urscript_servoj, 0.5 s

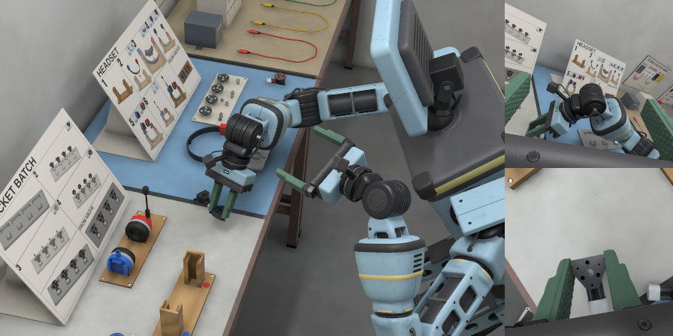R joints 105 17 -57 85 -118 87 9, 634 -28 70, 29 33 -90, 75 -66 -1, 30. L joints 98 48 -16 135 -107 63 49, 479 149 393, 67 -74 -7, -68 -64 36, 110. Torso joints 266. Base. Camera 684 1286 1350, -7 -75 -66, -100 7 3
servoj([1.8300, 0.2968, -1.0033, 1.4891, -2.0513, 1.5194, 0.1523]) # right
rq_move(185) # right
servoj([1.7017, 0.8386, -0.2870, 2.3536, -1.8751, 1.0918, 0.8576]) # left
rq_move(0) # left
set_torso([0.266])
set_base([0.000, 0.000, 0.0000])

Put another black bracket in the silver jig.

servoj([1.7185, 0.6155, -0.9210, 1.8795, -2.1886, 1.7045, 0.7813]) # right
rq_move(255) # right
servoj([1.7023, 0.8385, -0.2876, 2.3535, -1.8759, 1.0925, 0.8582]) # left
set_base([0.000, 0.000, 0.0001])
